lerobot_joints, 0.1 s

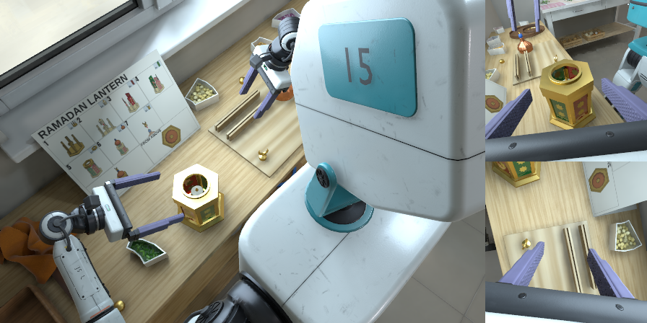R joints 98 63 -98 112 -87 68 -27, 479 -231 196, 24 26 -94, 95 -27 16, 79. L joints 26 33 -12 91 -76 98 -73, 419 133 175, -19 -89 -42, -98 21 0, 128. Torso joints 383. Base. Camera 18 248 978, 37 -35 -86, -69 -72 0
{"right_j1.pos": 98.4, "right_j2.pos": 63.3, "right_j3.pos": -98.1, "right_j4.pos": 112.3, "right_j5.pos": -87.2, "right_j6.pos": 67.7, "right_j7.pos": -26.8, "right_grip.pos": 62, "left_j1.pos": 26.0, "left_j2.pos": 33.1, "left_j3.pos": -12.5, "left_j4.pos": 90.5, "left_j5.pos": -76.1, "left_j6.pos": 98.5, "left_j7.pos": -72.5, "left_grip.pos": 100, "t1.pos": 382.9, "forward.pos": 0.0, "left.pos": 0.0, "turn_left.pos": 0.0}

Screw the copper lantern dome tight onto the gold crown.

{"right_j1.pos": 98.0, "right_j2.pos": 63.6, "right_j3.pos": -97.5, "right_j4.pos": 104.5, "right_j5.pos": -83.9, "right_j6.pos": 72.7, "right_j7.pos": -43.8, "right_grip.pos": 58, "left_j1.pos": 26.0, "left_j2.pos": 33.1, "left_j3.pos": -12.5, "left_j4.pos": 90.5, "left_j5.pos": -76.1, "left_j6.pos": 98.5, "left_j7.pos": -72.5, "left_grip.pos": 100, "t1.pos": 382.9, "forward.pos": 0.0, "left.pos": 0.0, "turn_left.pos": 0.0}
